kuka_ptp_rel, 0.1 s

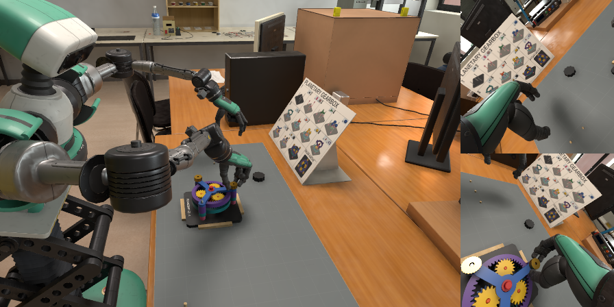R joints 115 32 -109 104 66 -49 53, 556 1 826, 0 -1 -100, 85 52 -1, 22, tips 13 28 124, 24 65 125, 5 65 125, -10 43 56, -22 42 51. L joints 115 70 -104 102 81 -50 20, 596 296 861, 0 0 -100, -96 28 0, 67, tips 15 -6 124, 24 -88 125, 6 -87 125, -10 -40 66, -21 -39 60. Torso joints 156. Base. Camera 401 -784 1377, 16 86 -49, 98 -17 2

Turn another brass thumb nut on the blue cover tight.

R: PTP_REL {A1 -1.50, A2 0.59, A3 1.57, A4 -2.74, A5 9.46, A6 1.53, A7 -16.28}
R: GRIP(22.2)
L: PTP_REL {A1 -0.01, A2 -0.12, A3 -0.01, A4 -0.09, A5 0.00, A6 -0.02, A7 0.03}
L: GRIP(66.4)
